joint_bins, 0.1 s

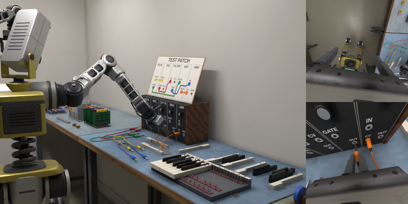R joints 127 40 108 112 -37 -41 -116, 114 -713 59, 13 -69 -71, -98 -19 0, 13. L joints 154 2 -111 59 153 -110 57, 341 -4 464, 0 0 -100, 0 -100 0, 110. Torso joints 390. Base. Camera -1471 34 495, 91 -39 -16, -39 -92 0

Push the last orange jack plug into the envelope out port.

128 130 129 123 126 131 130 1 128 128 128 128 128 128 128 255 128 128 128 128
